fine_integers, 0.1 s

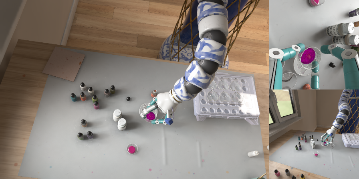R 767 -406 59, 28 -49 -83, -60 -76 25, 41, tips 0 -31 147, 21 12 145, -25 18 146. Camera 1065 -510 944, -42 3 -91, -11 99 9
76731,-40606,5866,25511,-7902,5989,4125,0,-3070,14704,2079,1213,14483,-2537,1801,14629

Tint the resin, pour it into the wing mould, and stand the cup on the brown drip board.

76726,-40607,5875,25512,-7901,5988,2679,0,-2515,14554,2001,1151,14486,-2010,1147,14438
